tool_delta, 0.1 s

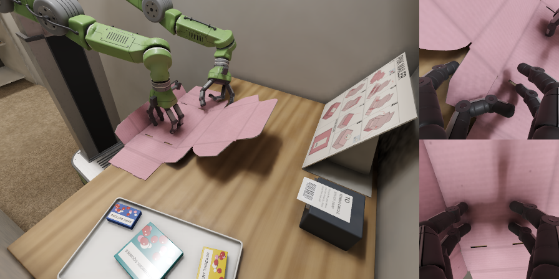R -145 501 619, 0 100 -1, 85 0 -53, 59, tips 19 -38 147, 18 38 146, -18 38 147, -18 -38 146. L 36 492 736, -13 77 -63, -98 -20 -4, 84, tips 18 49 146, 18 -51 147, -18 23 104, -18 51 147. Base. Camera 1318, 2 68 73, 100 -3 0

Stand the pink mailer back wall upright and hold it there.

R500496514501501500504t500500500i500504501m500501501r500495502 L511517513501501499497t500497499i500500500m500499495r500500500 B500500500
